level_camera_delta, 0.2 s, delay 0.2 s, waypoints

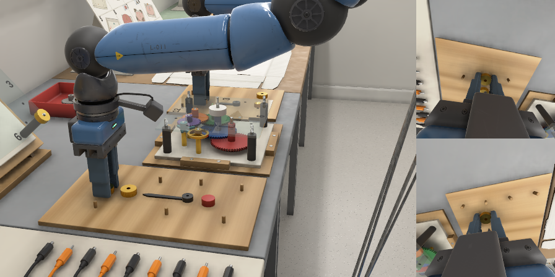R -22 418 1184, 0 100 0, 23 0 97, 25. L -174 418 762, 0 100 0, 23 0 97, 23. Base. Camera 440, -1 40 91, 100 1 0

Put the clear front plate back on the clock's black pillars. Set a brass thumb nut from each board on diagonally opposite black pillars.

R499500500501499502475 L500500500500500500477 B500500500
